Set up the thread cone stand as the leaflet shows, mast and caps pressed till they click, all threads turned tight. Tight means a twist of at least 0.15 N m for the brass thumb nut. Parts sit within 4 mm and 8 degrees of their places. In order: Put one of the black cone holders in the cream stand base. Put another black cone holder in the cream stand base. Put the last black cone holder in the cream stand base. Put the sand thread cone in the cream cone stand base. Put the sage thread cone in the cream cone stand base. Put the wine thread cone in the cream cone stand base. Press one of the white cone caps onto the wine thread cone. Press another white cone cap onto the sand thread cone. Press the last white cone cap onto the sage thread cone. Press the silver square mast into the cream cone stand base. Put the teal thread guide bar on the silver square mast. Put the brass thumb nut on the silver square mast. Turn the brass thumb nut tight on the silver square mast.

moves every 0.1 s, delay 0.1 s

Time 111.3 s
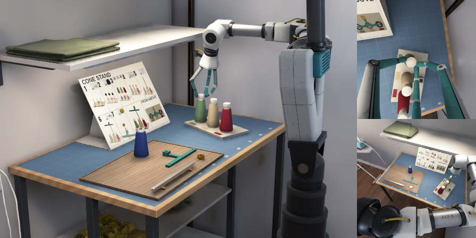C517 R529654850490595529595501531015t500463699i502501700m498501699e622580801

Rt500507499i489493495m510495496
Rt500510498i485491493m513493494
Rt500520496i475485486m524487488
Rt500526493i468481480m531482482
Rt500526493i468481480
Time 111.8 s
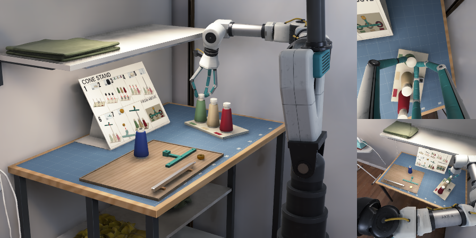C517 R529654850490595529595501531014t500464699i502501699m498501698e621580801

R500499499t500527493i467481480m532482482
R500500498t500526494
R500501498
R501502498
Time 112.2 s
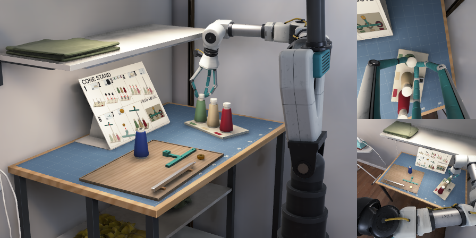C517 R529654849490595529595501531013t500465698i502502699m499501698e621580801

R501504499t500528493i465479478m533480480
R501506499t500531491i460477474m537478476
R500508499t500535489i457475470m541476472
Rt500537488i455474468m543475470
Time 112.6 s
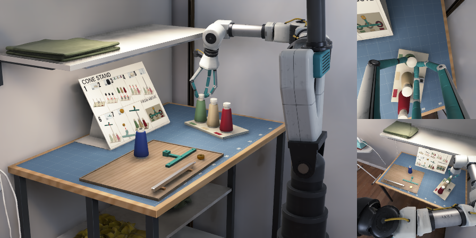C517 R529655849489595529595501531013t500466698i502501699m499501698e621580801

Rt500536489
hold
hold
R501504500
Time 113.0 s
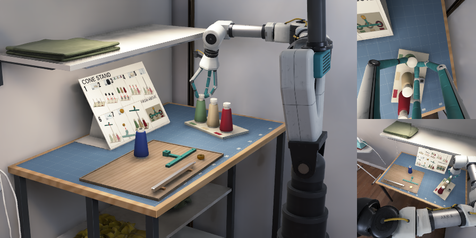C517 R528655849489595529595501531013t500467697i502502699m499502698e621580801

R501501500
R501498500
R501495500
R501494499
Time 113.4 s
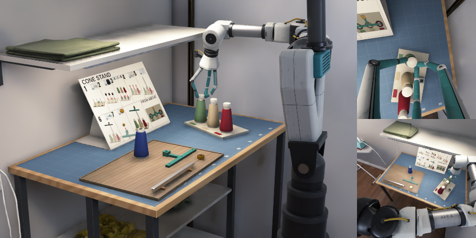C517 R529655849490595529595501532013t500467697i502502699m499501698e621580801

hold
R501495499
hold
hold
